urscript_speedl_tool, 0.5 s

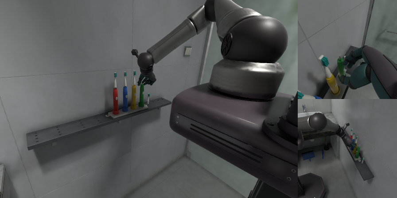R -30 225 831, -42 80 43, 67 -5 74, 26, tips 15 27 125, 24 67 126, 6 67 125, -10 41 64, -22 40 57. Base. Camera 415, 2 37 93, 100 -6 0

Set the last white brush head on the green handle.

speedl(in_tool([-0.115, 0.143, 0.138, -0.01, 0.02, 0.11]), a=5)
rq_move(188)
set_thumb([0.000, 0.000, 0.000])
set_index([0.000, -0.003, 0.000])
set_middle([0.000, 0.000, 0.000])
set_ring([0.000, -0.002, 0.003])
set_little([0.002, 0.000, 0.002])
set_base([0.000, 0.000, 0.000])
